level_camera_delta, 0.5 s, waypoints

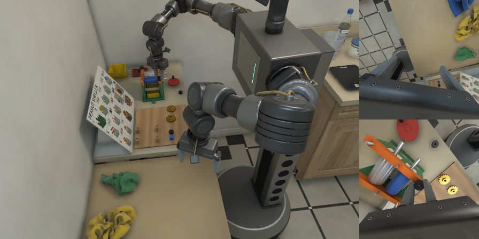R -165 912 1278, 0 100 0, 88 0 -47, 23. L 22 745 545, -1 100 0, -92 0 40, 110. Base. Camera 1059, -4 70 71, 100 6 0

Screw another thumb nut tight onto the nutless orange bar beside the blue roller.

R500500499500630500477 L500500500 B500500500
